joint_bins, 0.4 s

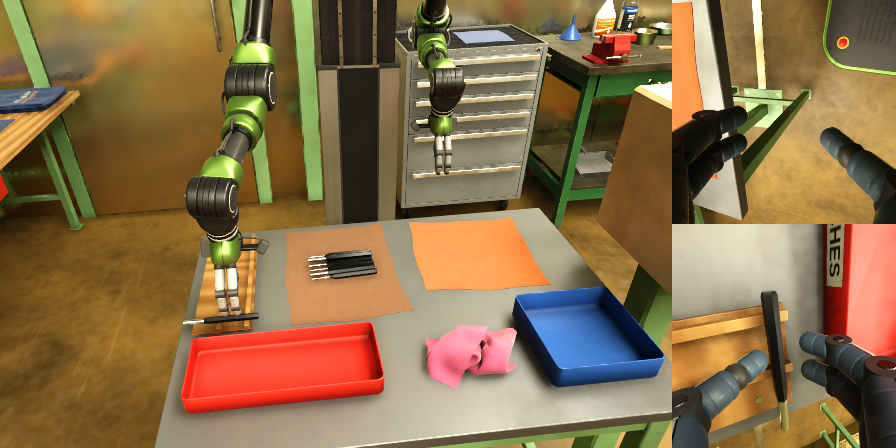R joints 4 39 43 -3 -100 -11, 694 -261 904, 37 5 -93, 92 11 37, 24, tips 0 -21 145, 12 20 147, -12 20 146. L joints 1 -49 137 0 -109 -1, 169 222 935, 32 0 -95, -95 0 -32, 55, tips 0 37 146, 12 -36 147, -12 -36 147. Torso joints 753. Base. Camera 1425 -12 1560, -84 -4 -54, -3 100 -4

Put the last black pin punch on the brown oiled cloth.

128 129 125 128 130 128 49 128 128 128 128 128 128 128 128 128 128 128 128 128 128 128 112 128 128 128 128 128 128 128 128 128 128 128 128 128
